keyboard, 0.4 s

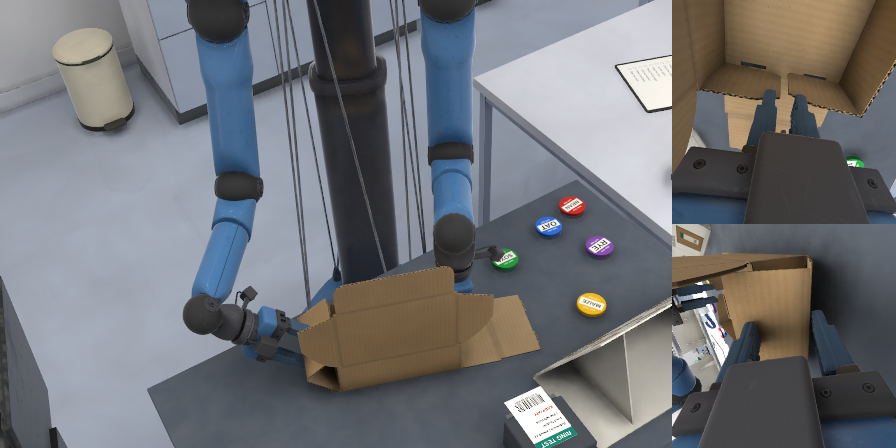R -196 1333 1036, 80 60 4, -58 78 -23, 56. L 92 1333 1102, -2 100 1, -18 -1 98, 19. Base. Camera 1412, -7 69 72, 99 11 0

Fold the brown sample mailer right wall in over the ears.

R> a1 f1 x1 L> z3
